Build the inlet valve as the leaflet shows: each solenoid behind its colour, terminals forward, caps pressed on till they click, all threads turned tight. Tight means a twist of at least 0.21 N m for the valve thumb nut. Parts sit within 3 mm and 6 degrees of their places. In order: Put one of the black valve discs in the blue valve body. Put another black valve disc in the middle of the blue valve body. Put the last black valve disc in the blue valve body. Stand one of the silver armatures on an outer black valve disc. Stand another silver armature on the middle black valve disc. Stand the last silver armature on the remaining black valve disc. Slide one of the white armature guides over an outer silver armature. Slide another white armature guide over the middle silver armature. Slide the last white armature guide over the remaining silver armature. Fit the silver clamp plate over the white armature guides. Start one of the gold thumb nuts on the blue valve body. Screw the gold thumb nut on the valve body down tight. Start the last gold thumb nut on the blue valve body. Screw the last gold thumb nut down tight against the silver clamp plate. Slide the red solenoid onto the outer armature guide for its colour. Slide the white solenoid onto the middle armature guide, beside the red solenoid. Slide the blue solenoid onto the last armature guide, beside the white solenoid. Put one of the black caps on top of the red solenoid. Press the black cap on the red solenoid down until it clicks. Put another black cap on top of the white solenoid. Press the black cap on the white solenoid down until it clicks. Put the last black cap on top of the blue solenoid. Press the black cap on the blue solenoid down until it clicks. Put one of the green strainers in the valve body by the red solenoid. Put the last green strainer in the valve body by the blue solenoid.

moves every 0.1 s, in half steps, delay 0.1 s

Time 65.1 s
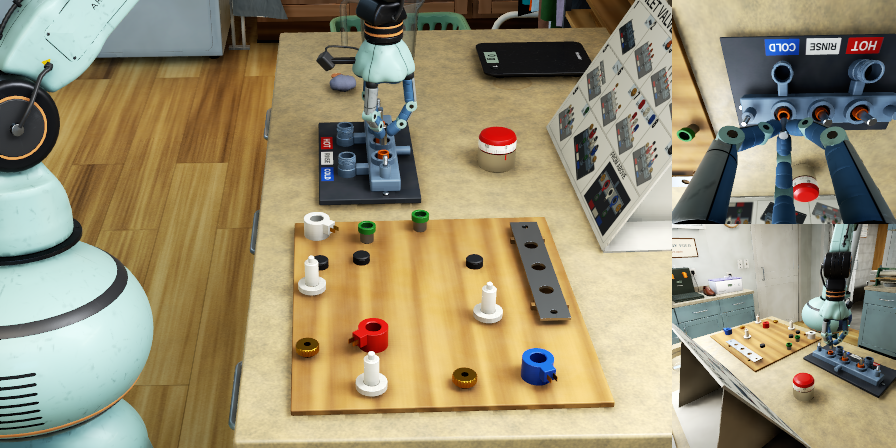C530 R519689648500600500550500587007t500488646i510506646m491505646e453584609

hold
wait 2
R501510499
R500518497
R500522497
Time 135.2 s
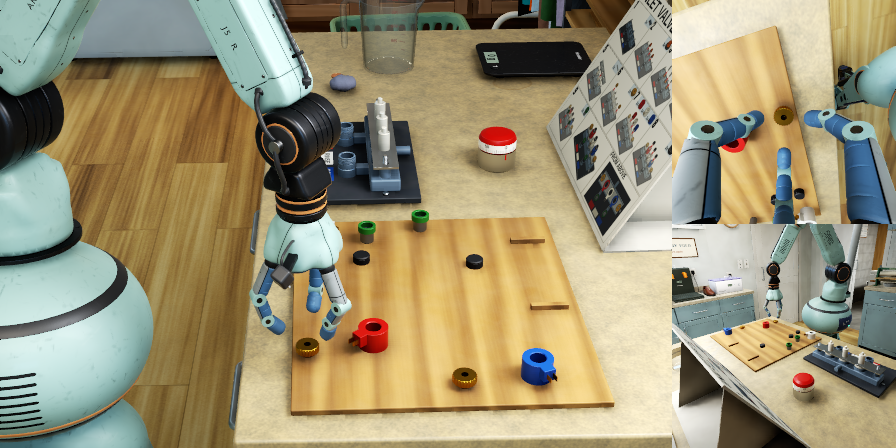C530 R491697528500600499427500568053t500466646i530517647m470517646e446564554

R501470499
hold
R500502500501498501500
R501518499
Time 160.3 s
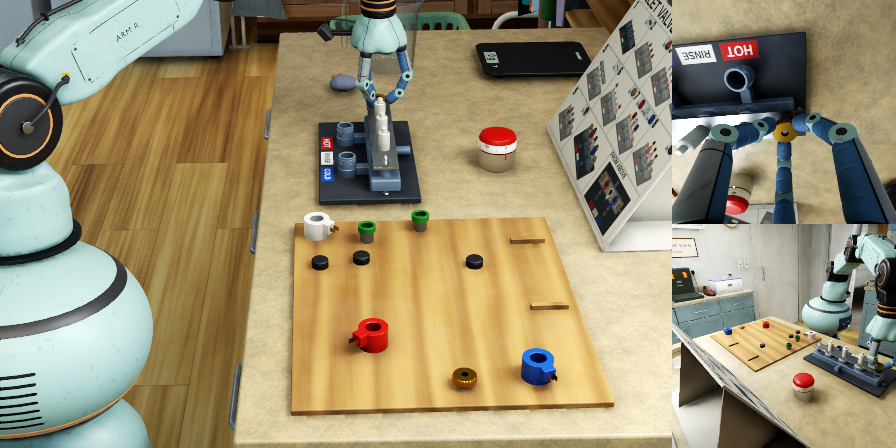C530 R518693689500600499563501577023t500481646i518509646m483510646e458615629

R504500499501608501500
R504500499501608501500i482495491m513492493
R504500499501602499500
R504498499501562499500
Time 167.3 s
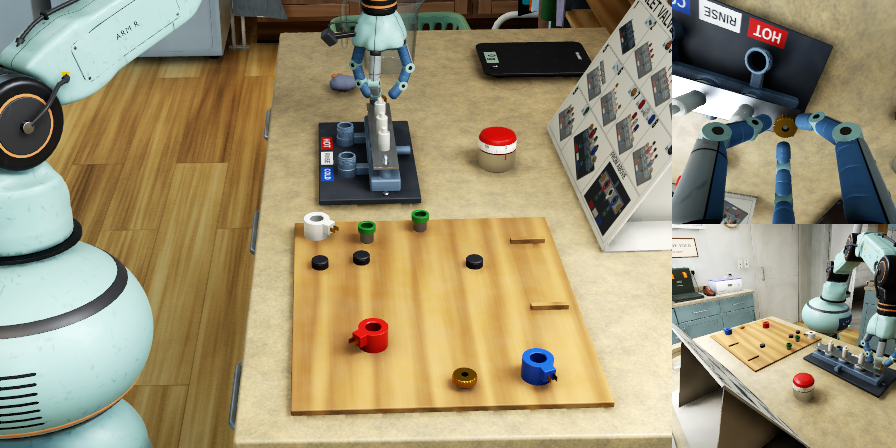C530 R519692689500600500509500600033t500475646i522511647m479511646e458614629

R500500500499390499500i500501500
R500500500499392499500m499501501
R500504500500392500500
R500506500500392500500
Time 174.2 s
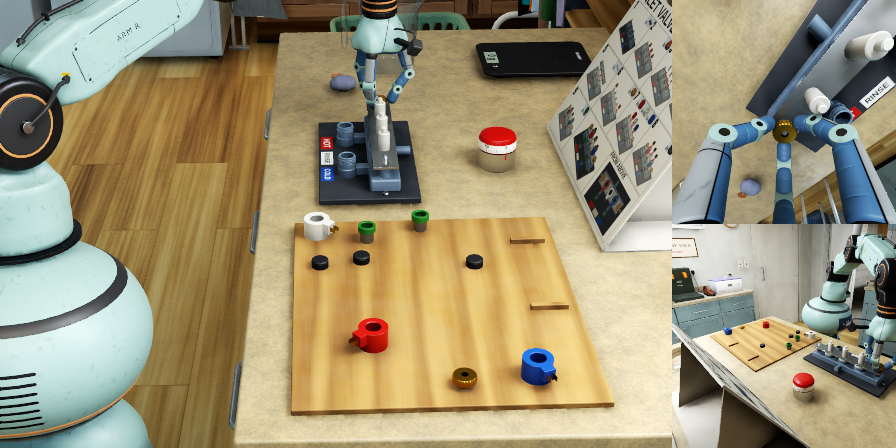C530 R519694689500600500401500485027t500480647i518510647m480512648e458615629

R500500500500526500500t500502499i496498498m505497498
R500500500500560500500t500505497i491495496m511493496
R500500500501592501500t500508495i486493493m515491494
R500500500503606500500t500509495i485494492m515491493
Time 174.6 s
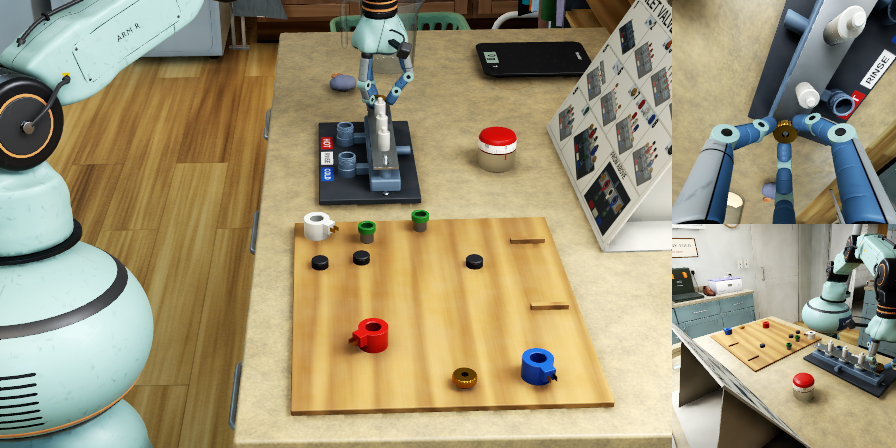C530 R519694689500600500402500519024t500482647i518508647m481511647e458615629

R500500500500608500500t500510495i482495492m515491493
R501500501500610500500t500511495i481494491m516489492
R501500501500610500500i480494490m517489491
R501498501501608501500i480495491
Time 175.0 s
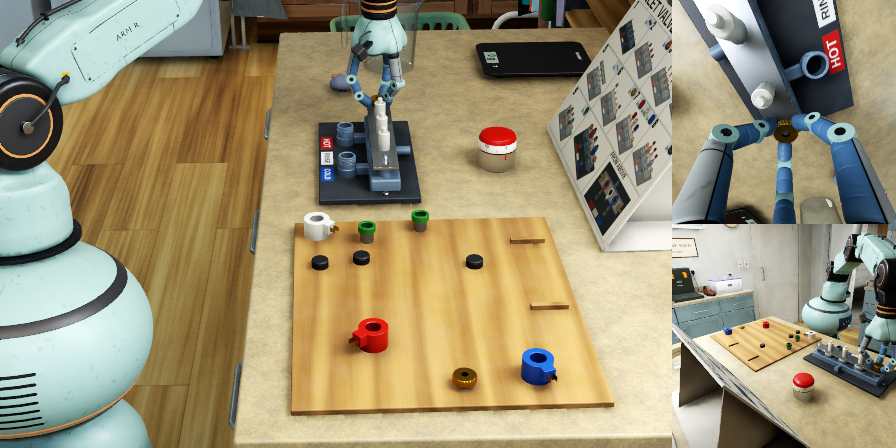C530 R519694689500600500447500585023t500483646i519507647m482511646e458614629

R503498503501608501500m516489492
R503500503500610500500i479496491
R504500501500610500500
R504500501501610499500
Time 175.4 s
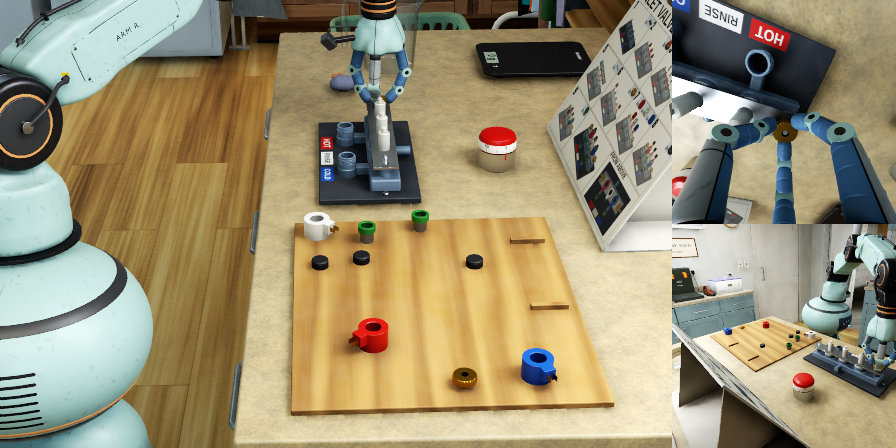C530 R518694689500600500526500597023t500482646i519507647m483510646e458615629

R504500501501610499500t500512494i478497490m515490492
R506500500500610500500
R506500500501610501500
R506500500503608500500
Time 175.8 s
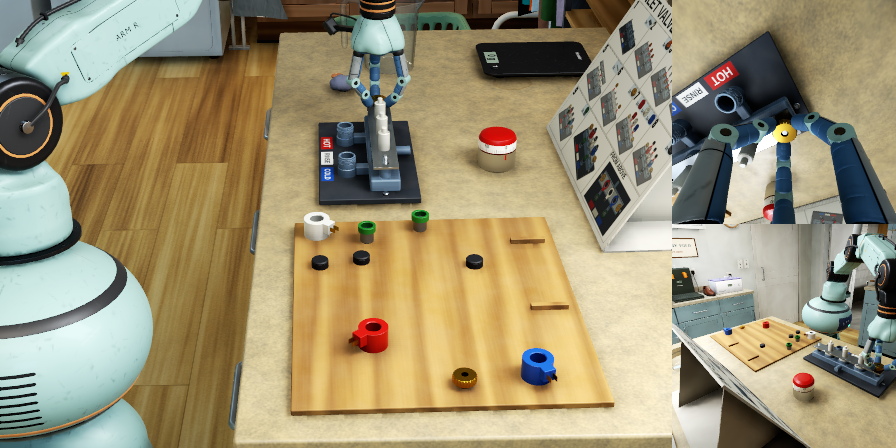C530 R518694689500600500589500546023t500481646i518507647m482510646e458615629

R506500497500602500500
R506500497500564500500i479498490
hold
R506498497500504500500
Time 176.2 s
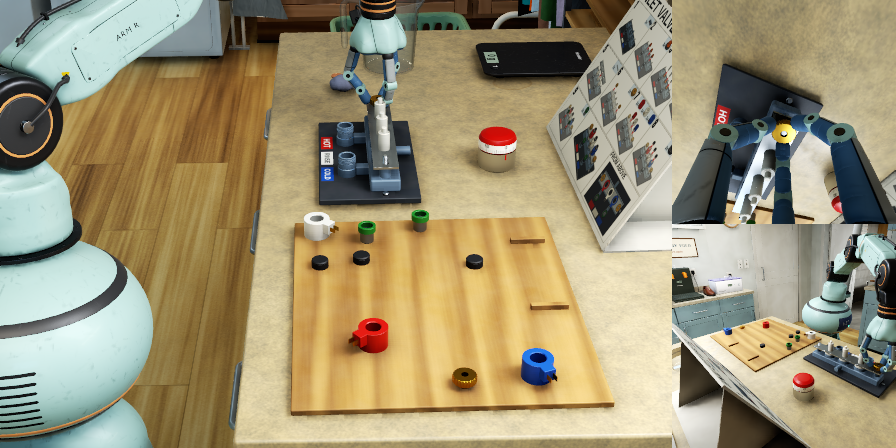C530 R518694690500600500599500488023t500481646i517508646m481509646e458615629

hold
hold
Rt500510495i484498493m513494494
R504500496500496497500t500503498i495499498m505498498
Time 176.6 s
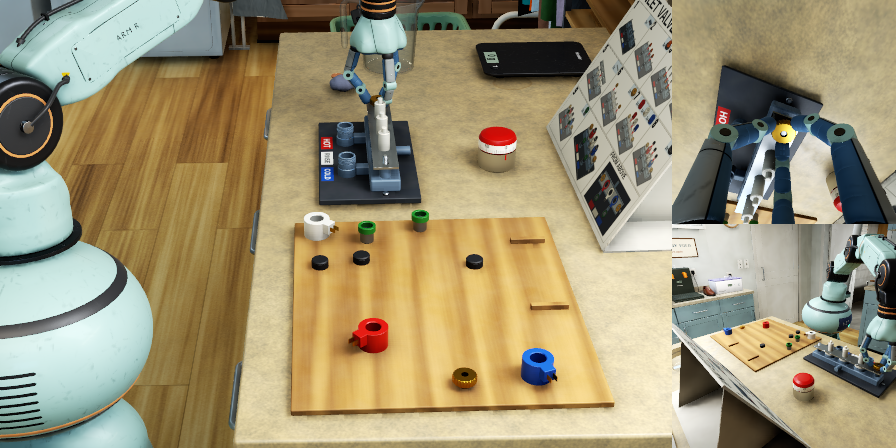C530 R518694690500600500599500487023t500481646i517508646m481508647e458615629

R504500496500482497500t500499500i501500500m499501500
R504498496500464500500t500497500i503502500m497502500
R504498496500434500500t500496500i504503500m496503500
R503496497500406500500
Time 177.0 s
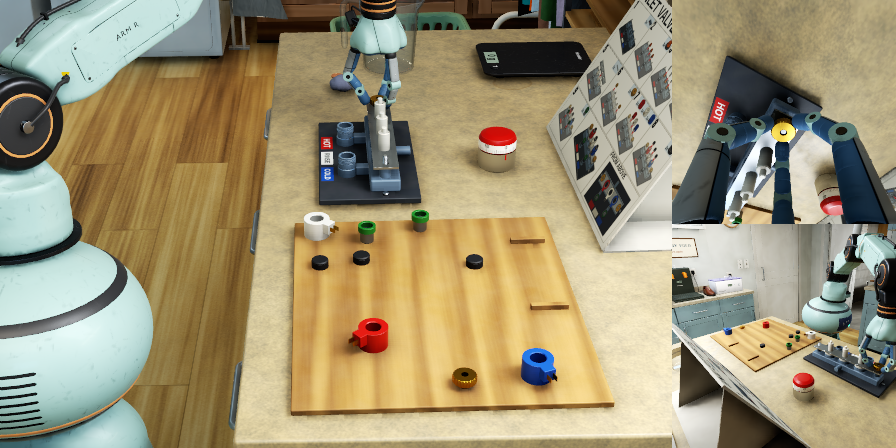C530 R519694689500600500600500507029t500477647i520508647m479509647e458614629

R500494500499392499500m498501500
R501494501499390499500t500499500i501501500
R500496500500392500500i500501500
R500498500500392500500m501501500
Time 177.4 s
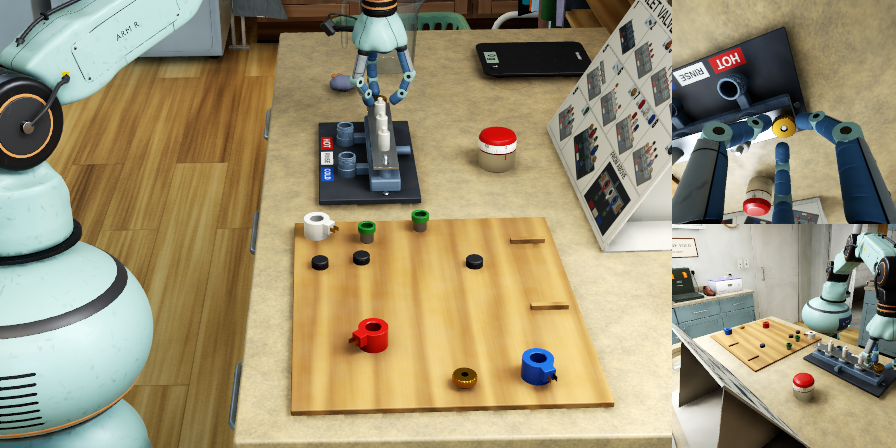C530 R519693689500600500565500576034t500475646i522511647m477511647e458614629

R500498500499392499500i500502500
R500498500499390499500
R500500500499392499500m501501500
R500500500499392499500
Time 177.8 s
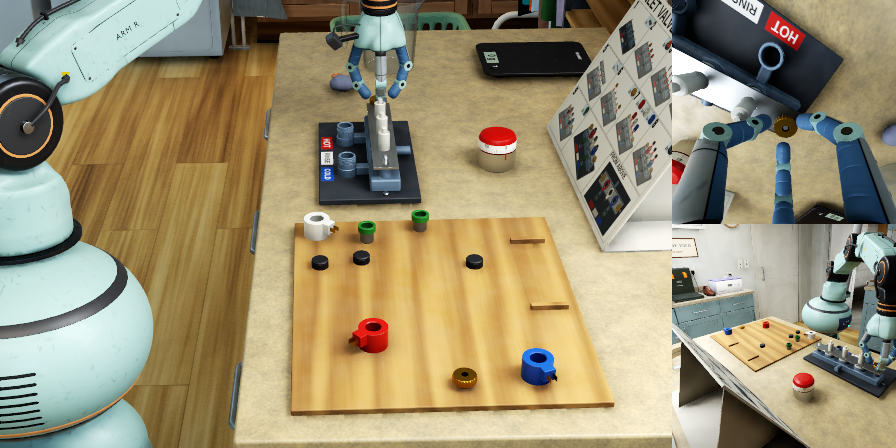C530 R519692689500600500488500599034t500475647i522512647m478512647e458614629

R500502500500394500500
R500504500500392500500
R500504500499392499500
R500504500499394499500
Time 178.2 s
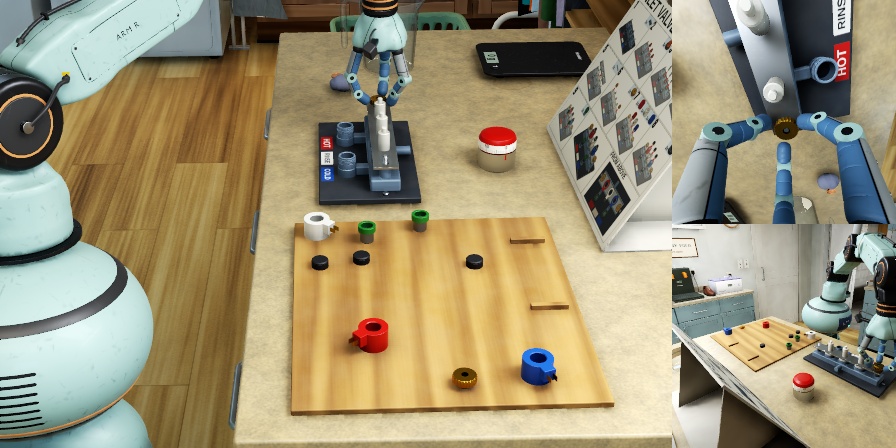C530 R519693689500600500419500559034t500475647i522513647m478513647e458614629

R500504500499392499500
R500506500500400500500
R500504500500438500500
R500500500500478500500
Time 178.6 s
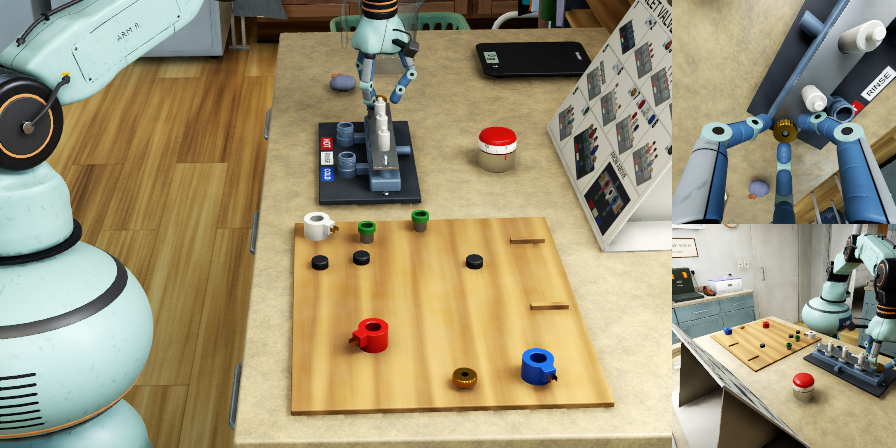C530 R519694689500600500401500488034t500475647i522513647m478513647e458615629

hold
hold
Rt500505500i496498500m504497500
hold
R500500500500502500500t500505500i496498500m504497500
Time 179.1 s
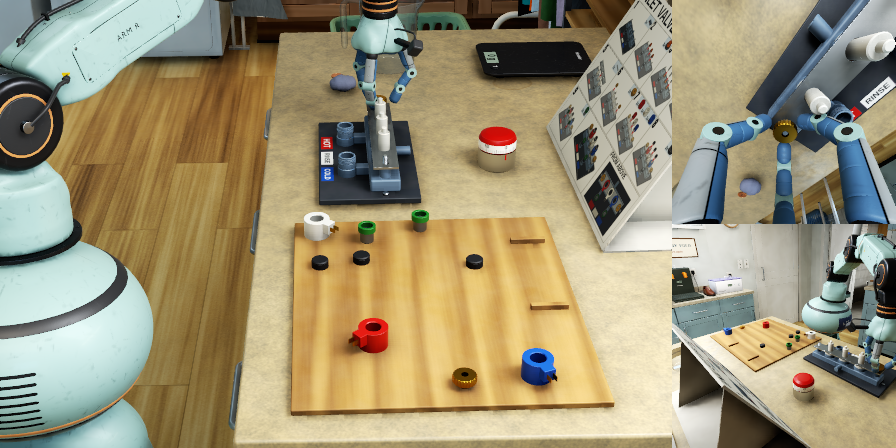C530 R519694689500600500401500484033t500476647i522512647m479512647e458615629

R500500500500504500500t500505500i495498500m500500499
R500502500500512500500t500505500i495497500m500500499
R500502500500526500500t500501499i499499499m502499499
R500500500500560500500t500504497i493496496m510494496
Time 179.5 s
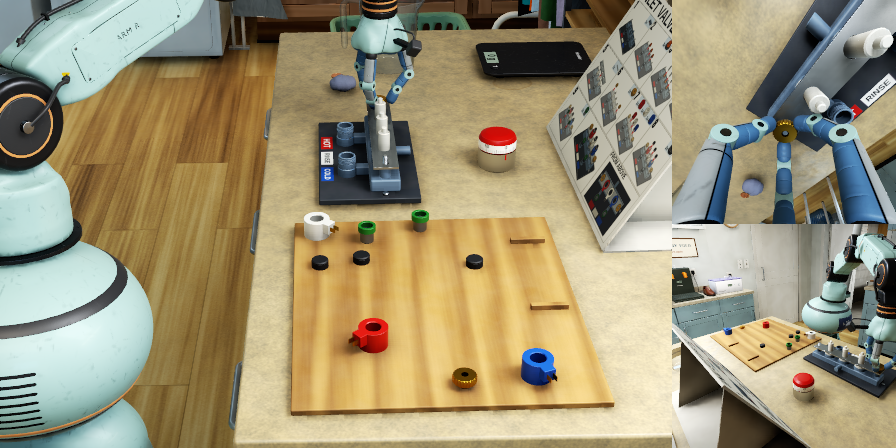C530 R519694689500600500401500489026t500481647i518510647m480512647e458615629

R500500500500592500500t500509495i487493493m515490493
R500500500500606500500
R500500500501608501500t500510496i485494493m514490493
R500500500501608501500t500511495i483493491m515490492
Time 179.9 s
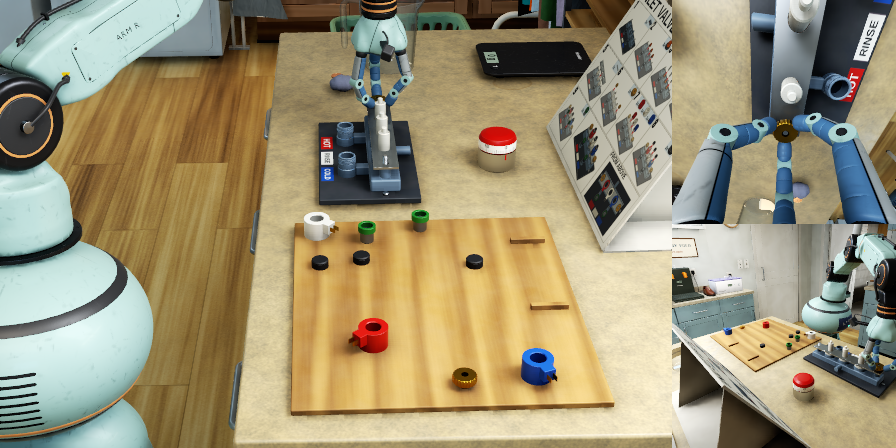C530 R519694689500600500412500548024t500482646i518509646m482511646e458615629

R501500501500610500500t500512495i482493491m516490492
R501500501500610500500
R501500501500610500500m515490492
R503500500501610501500
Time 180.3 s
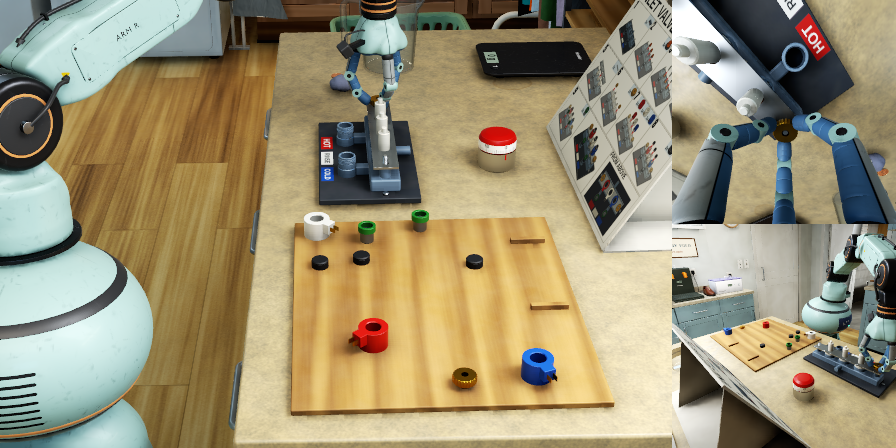C530 R519694689500600500475500597023t500482646i518509646m483510646e458615629

R503500500501610501500
R503500500500608500500
R504500501500608500500i481494491
R504500501501610499500
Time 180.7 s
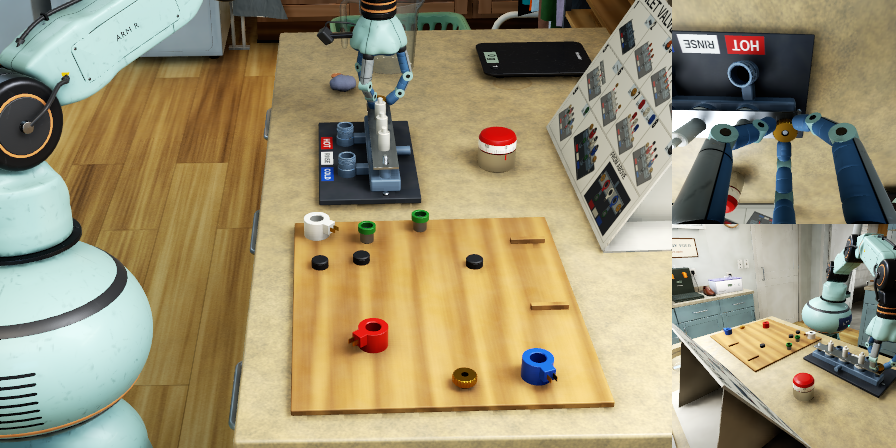C530 R518694689500600500555500584023t500481646i519508646m483510646e458615629

R504500499501608499500
R504500499501610501500
R506500500501602501500
R506500500500564500500t500513494i481496491m514490493
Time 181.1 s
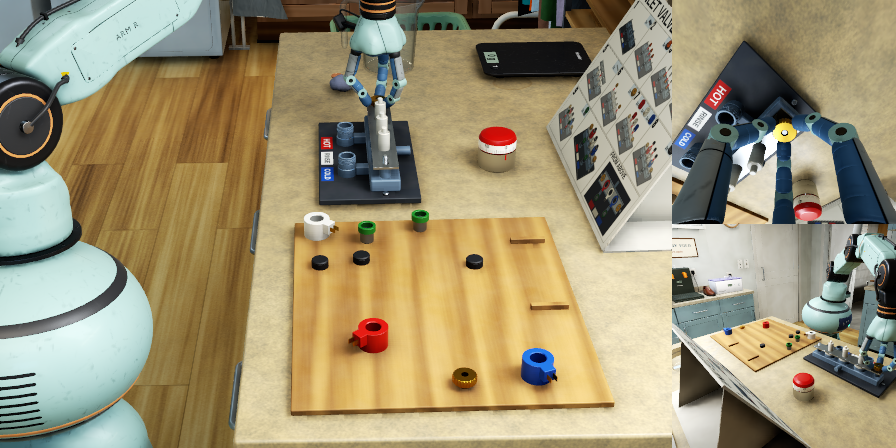C530 R518694689500600500599500517023t500481646i518508646m483510646e458614629

R504500499500524497500
hold
R504500499500500500500
Ri480498492m513489493
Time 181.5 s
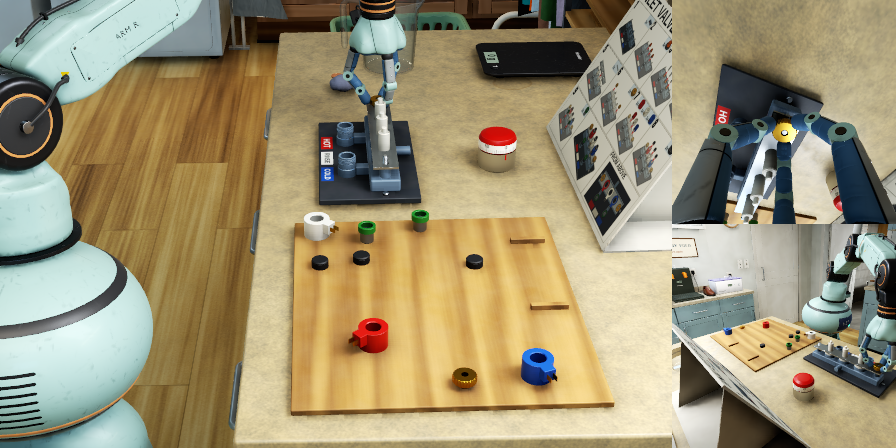C530 R518694689500600500599500488023t500481647i519507646m483510646e457614629

hold
Rt500510495i485499494m510492495
Rt500504498i495500498m504497498
R506500497500496500500t500499500i501500500m499501500
R504500499500484500500t500497500i503502500m497502500
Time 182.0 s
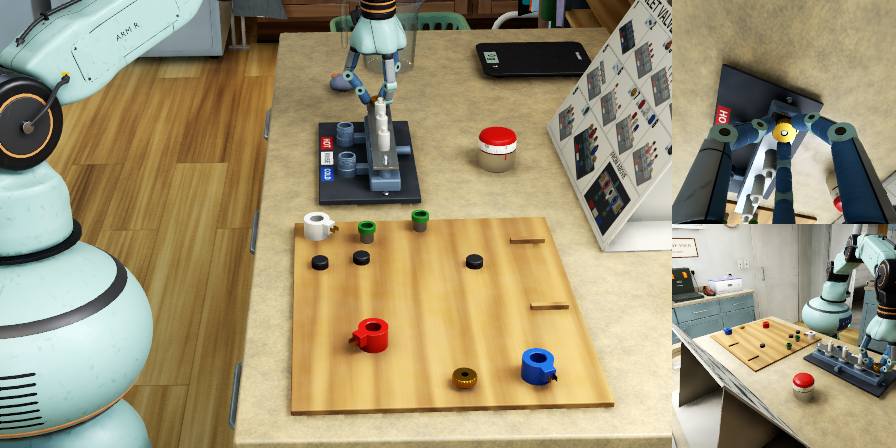C530 R518694689500600500599500488024t500480646i519507646m482510646e458615629

R504500499501466499500t500496500i503503500m496502500
R503498500500434497500
R500494500499406499500
R500492500500392500500
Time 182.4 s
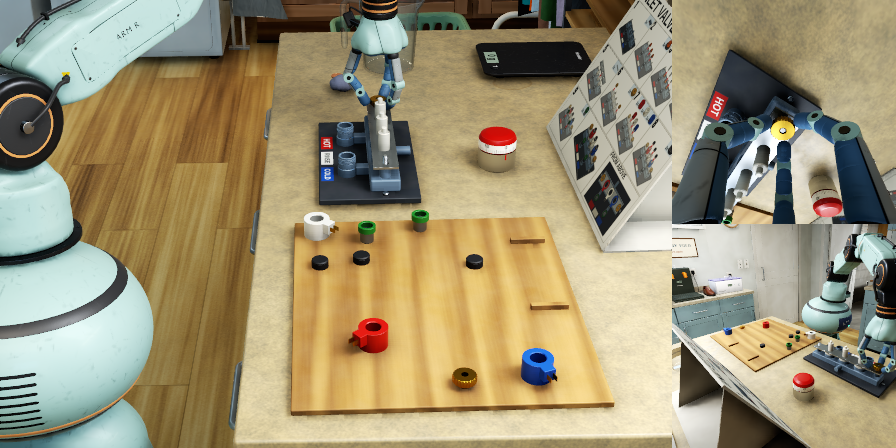C530 R519694689500600500599500516032t500475647i522509646m479512646e458614629

R500494500500390500500i500501500
R500498500499392499500i499502500
R500500500499392499500
R500504500499392499500i500502500
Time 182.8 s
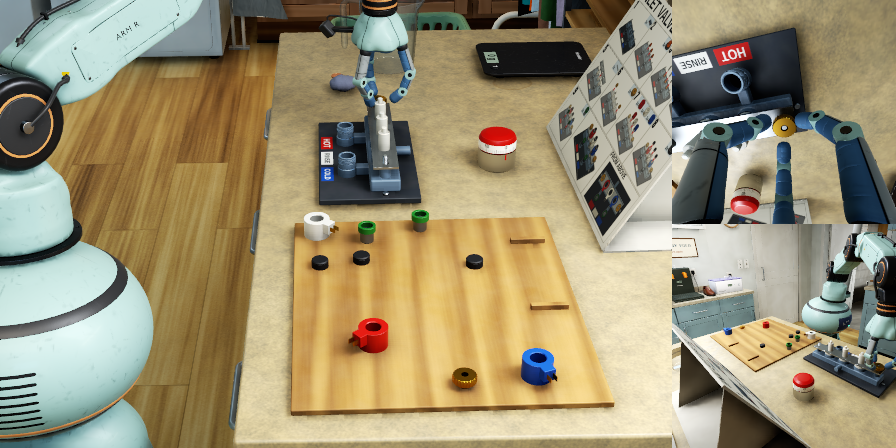C530 R519693689500600500555500583033t500475647i522510646m478512646e458614629

R500506500499390499500
R500506500500390500500i500501500
R500508500500398500500t500499500
R500506500499436499500
